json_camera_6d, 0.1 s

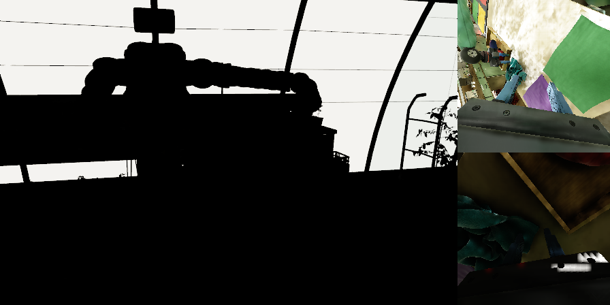R -108 203 1028, 5 98 21, -97 -1 25, 41. L 214 -47 1278, -60 78 -21, 59 60 53, 58. Base. Camera 1282, 1 -97 -23
{"right": {"position": [-0.108, 0.203, 1.028], "rotation": [-0.248, 0.214, -0.945, -0.968, -0.007, 0.252], "gripper": 0.041}, "left": {"position": [0.214, -0.047, 1.278], "rotation": [-0.541, -0.193, 0.819, 0.594, 0.601, 0.535], "gripper": 0.058}, "base": [0.000, 0.000, 0.000]}

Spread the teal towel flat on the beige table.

{"right": {"position": [-0.107, 0.206, 1.028], "rotation": [-0.239, 0.215, -0.947, -0.970, -0.006, 0.244], "gripper": 0.041}, "left": {"position": [0.215, -0.047, 1.278], "rotation": [-0.541, -0.194, 0.819, 0.594, 0.601, 0.535], "gripper": 0.059}, "base": [0.000, 0.000, 0.000]}
